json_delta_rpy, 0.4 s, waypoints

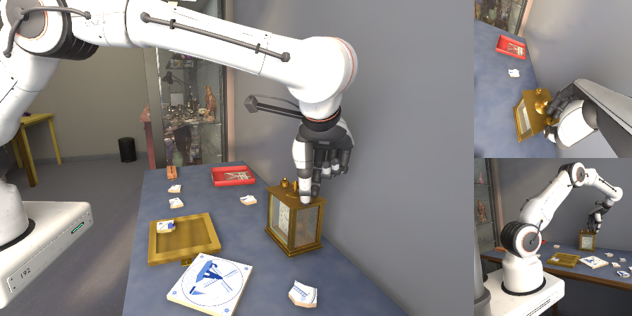R 767 76 158, 0 0 -100, 40 92 0, 26, tips 21 43 176, 33 90 178, 9 90 178, -14 57 94, -30 56 84. Base. Camera 627 -439 398, -4 95 -30, 100 4 -1

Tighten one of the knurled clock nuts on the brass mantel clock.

{"arm": {"position": {"x": -0.3, "y": 0.1, "z": -0.3}, "rotation": {"roll": 0.1, "pitch": 0.3, "yaw": -0.1}, "grip": 0.14, "thumb": {"thumb_x": 0.0, "thumb_y": 4.0, "thumb_z": 1.0}, "index": {"index_x": 0.0, "index_y": -5.2, "index_z": -0.1}, "middle": {"middle_x": 0.0, "middle_y": -5.0, "middle_z": 0.0}, "ring": {"ring_x": -0.1, "ring_y": 0.0, "ring_z": -0.1}, "little": {"little_x": 0.4, "little_y": -0.1, "little_z": 0.0}}, "base": {"forward": -0.1, "left": 0.3, "turn_left": 0.0}}
